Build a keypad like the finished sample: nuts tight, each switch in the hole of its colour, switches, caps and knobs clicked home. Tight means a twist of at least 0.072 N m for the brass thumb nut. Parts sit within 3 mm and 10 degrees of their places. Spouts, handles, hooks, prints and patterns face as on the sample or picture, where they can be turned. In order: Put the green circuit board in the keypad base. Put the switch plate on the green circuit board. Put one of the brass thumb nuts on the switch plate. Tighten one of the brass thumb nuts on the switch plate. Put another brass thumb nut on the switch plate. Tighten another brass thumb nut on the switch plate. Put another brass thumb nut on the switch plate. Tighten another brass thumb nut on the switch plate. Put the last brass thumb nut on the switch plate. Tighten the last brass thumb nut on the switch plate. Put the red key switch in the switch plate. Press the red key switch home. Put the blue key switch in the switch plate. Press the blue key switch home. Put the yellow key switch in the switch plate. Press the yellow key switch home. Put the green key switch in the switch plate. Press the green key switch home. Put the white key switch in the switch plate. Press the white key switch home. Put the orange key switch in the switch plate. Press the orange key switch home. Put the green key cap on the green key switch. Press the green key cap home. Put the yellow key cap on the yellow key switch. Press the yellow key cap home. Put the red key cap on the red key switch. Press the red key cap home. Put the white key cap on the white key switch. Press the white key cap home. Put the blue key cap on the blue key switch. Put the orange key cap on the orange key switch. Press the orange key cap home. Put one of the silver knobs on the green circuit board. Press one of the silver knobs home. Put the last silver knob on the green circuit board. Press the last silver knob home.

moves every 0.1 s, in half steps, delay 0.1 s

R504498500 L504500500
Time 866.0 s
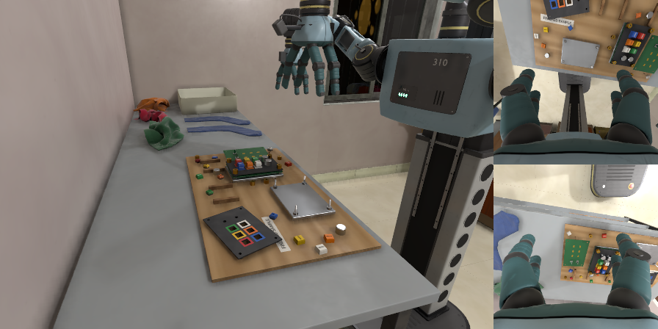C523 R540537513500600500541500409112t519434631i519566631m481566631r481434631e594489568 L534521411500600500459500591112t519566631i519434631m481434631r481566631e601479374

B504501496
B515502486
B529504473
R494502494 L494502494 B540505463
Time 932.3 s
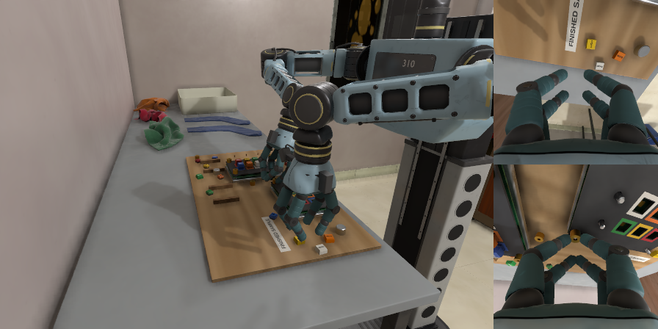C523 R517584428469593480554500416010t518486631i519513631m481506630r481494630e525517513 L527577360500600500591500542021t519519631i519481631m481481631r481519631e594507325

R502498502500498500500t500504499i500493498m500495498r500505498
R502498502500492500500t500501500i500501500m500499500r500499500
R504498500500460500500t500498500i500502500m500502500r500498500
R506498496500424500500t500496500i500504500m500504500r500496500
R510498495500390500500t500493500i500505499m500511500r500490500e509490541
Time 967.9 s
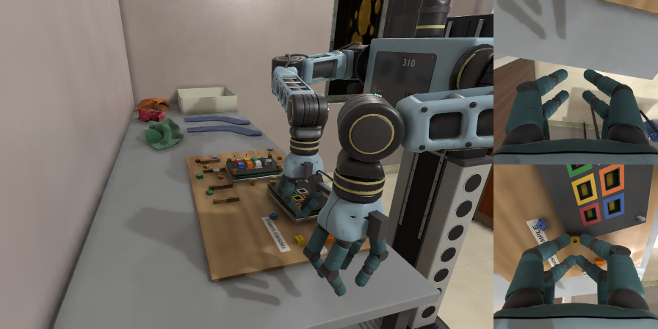C523 R530586390499600494599500484010t518486630i519513630m481506630r481494630e531520470 L535577330500600500591500542021t519519631i519481631m481481631r481519631e611509319

R485498511500638500500
R489498513500626500500
R491498513500608500500
R497498510500574500500
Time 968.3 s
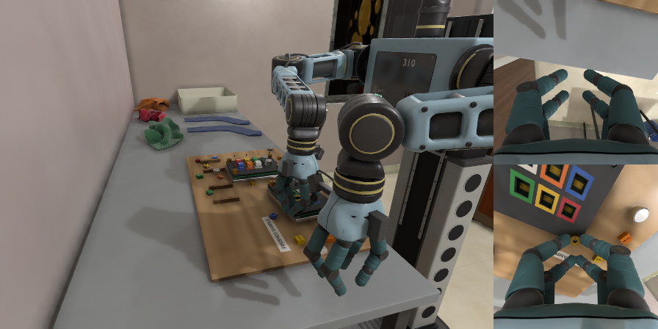C523 R527586391495600496560500420010t518486630i519512630m481506630r481494630e530520470 L535577330500600500591500542021t519519631i519481631m481481631r481519631e611509319

hold
hold
Rt500505499i500492497m500493497r500507497
Rt500504499i500493497m500494497r500506497
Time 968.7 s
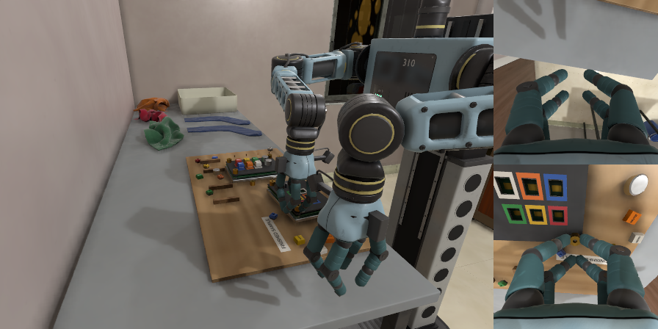C523 R527586392495600497539500408010t518486631i519513630m481506630r481494630e530520470 L535577330500600500591500542021t519519631i519481631m481481631r481519631e611509319

Rt500503499i500495498m500496498r500504498
Rt500502499i500498499m500498499r500502499
R500500502500498500500t500501500i500499500m500499500r500501500
R502500500500478500500t500498500i500502500m500502500r500498500
R506498494500442500500t500496500i500504500m500504500r500496500
R509498489500404500500t500494500i500506500m500511500r500489500
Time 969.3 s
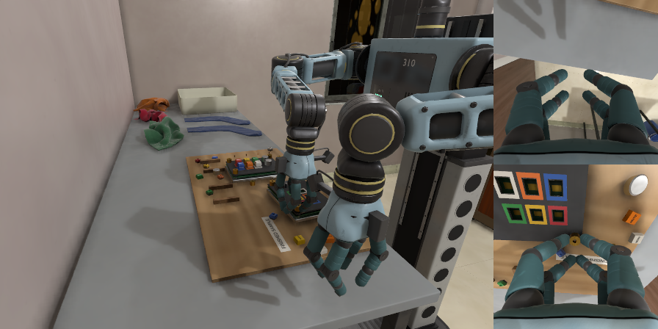C523 R527586392495600497545500411014t518484631i519514630m481508631r481492631e531520470 L535577330500600500591500542021t519519631i519481631m481481631r481519631e611509319

R515498489500374500500
R519498491500360500500t501500500i500502501m500508500r500492500
R522498494498354500500
R524498498498352500500t500502500
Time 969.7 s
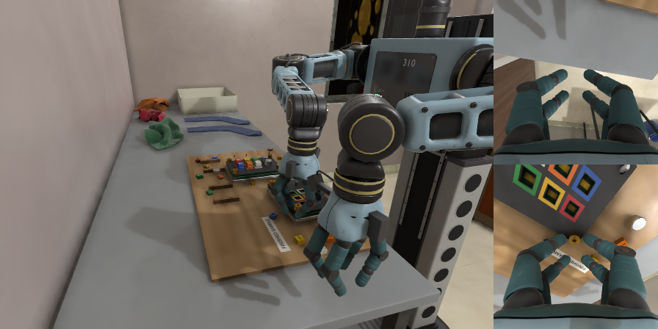C523 R529586390498600495592500460023t519480631i519519631m481518631r481483631e531520469 L535577330500600500591500542021t519519631i519481631m481481631r481519631e611509319

R524498502498352500500
R523498508500352500500
R521498512500352500500
R519498517500352500500
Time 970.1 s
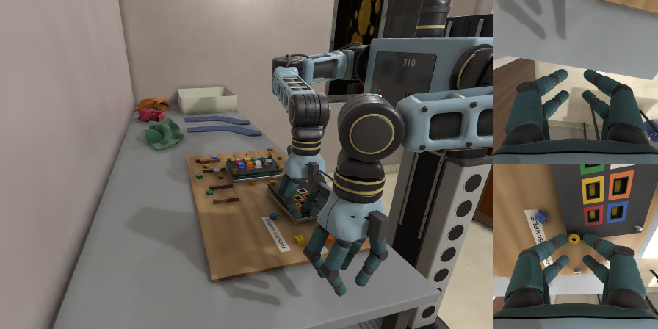C523 R533586390503600495591500542021t518481631i519519631m481519631r481481631e531521469 L535577330500600500591500542021t519519631i519481631m481481631r481519631e611509319

R515498519500350500500
R512498523500350500500
R508498525500352500500
R502500526500352498500
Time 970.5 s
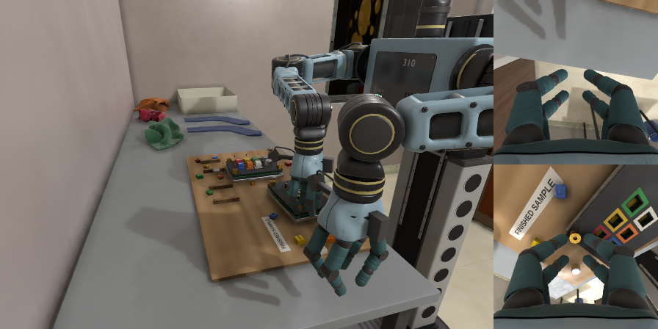C523 R535586393505600499527500596021t518481631i519519631m481519631r481481631e530521470 L535577330500600500591500542021t519519631i519481631m481481631r481519631e611509319

R498500524500352498500
R492500523500350500500
R488498521500352500500
R485498519500352500500
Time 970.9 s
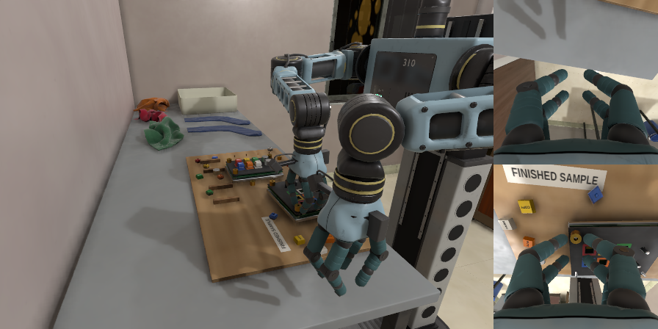C523 R535586396505600503446500584021t518481631i519519631m481519631r481481631e530520471 L535577330500600500591500542021t519519631i519481631m481481631r481519631e611509319

R481498515500352500500
R479500512500352500500
R478498506500352500500
R478498502500352500500
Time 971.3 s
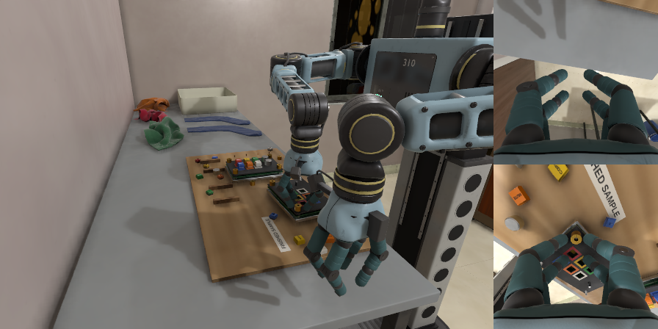C523 R531586399500600506401500515021t518481631i519519631m481519631r481481631e530519471 L535577330500600500591500542021t519519631i519481631m481481631r481519631e611509319

R480498495500350500500
R481500491500350500500
R483500487500350500500
R487500485500360500500
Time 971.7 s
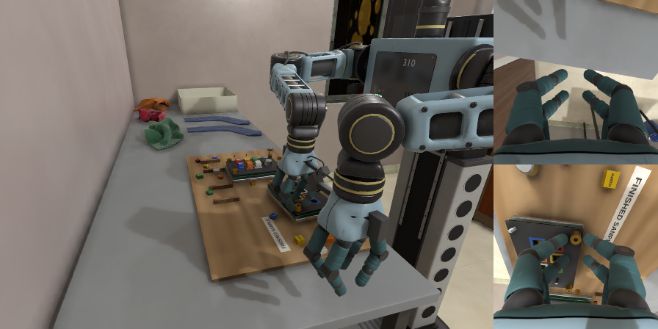C523 R528586398496600504424500435021t518481631i519519631m481519631r481481631e530518471 L535577330500600500591500542021t519519631i519481631m481481631r481519631e611509319

R493500484500374500500
R497500488500404500500
R500498494500442500500
hold
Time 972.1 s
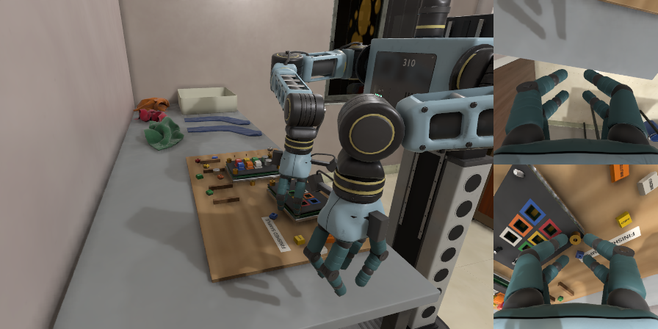C523 R526586395494600501481500402021t518481631i519519631m481519631r481481631e530518470 L535577330500600500591500542021t519519631i519481631m481481631r481519631e611509319

hold
R502500502500498500500
hold
R502500504
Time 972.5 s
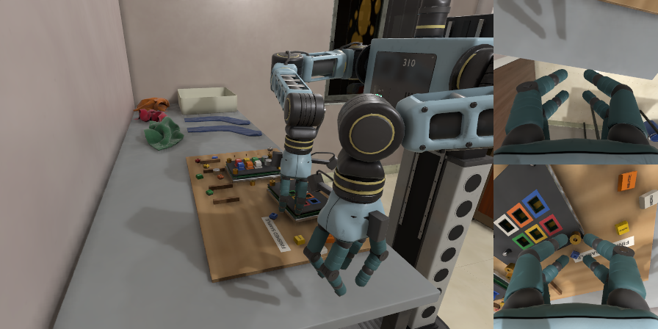C523 R526586395494600501488500401021t518481631i519519631m481519631r481481631e530518470 L535577330500600500591500542021t519519631i519481631m481481631r481519631e611509319

Rt500505500i500495500m500496500r500505500
hold
Rt500505500i500495500m500496500
Rt500505500m500496500r500505500
Rt501500500i500499499m500496500r500505500
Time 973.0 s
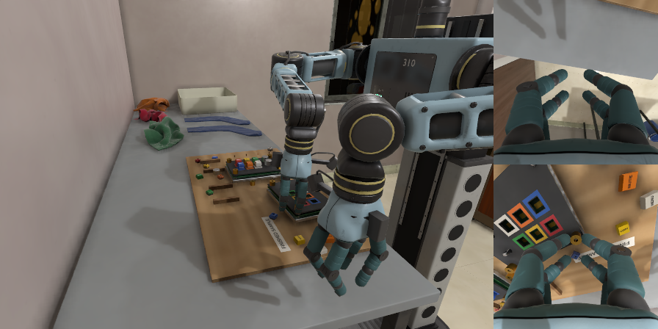C523 R526586395494600501488500401013t518486631i519515632m481515631r481486631e530518470 L535577330500600500591500542021t519519631i519481631m481481631r481519631e611509319

Rm500496500
Rt500499499m500496500r500505500
Rm500496500r500505500
Rm500496500r500505500
